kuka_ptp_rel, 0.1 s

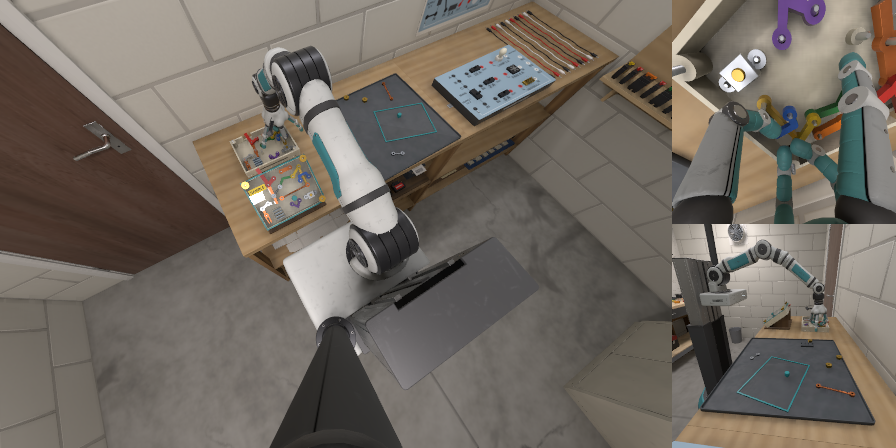R joints 0 61 68 -2 45 1, 757 -9 39, 11 -2 -99, 99 -1 11, 18, tips 0 -19 133, 94 -31 143, 9 13 132, -9 13 132, -89 -29 145. Torso joints 765. Base. Camera -8 158 825, 31 -19 -93, -51 -86 0

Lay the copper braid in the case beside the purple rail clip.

PTP_REL {A1 0.05, A2 -1.00, A3 0.39, A4 -0.29, A5 0.55, A6 2.13}
GRIP(18.9)
SET_thumb({thumb_x 0.0, thumb_y 1.1, thumb_z -0.3})
SET_index({index_x 6.0, index_y -2.0, index_z -4.0})
SET_little({little_x -7.0, little_y -2.0, little_z -5.0})
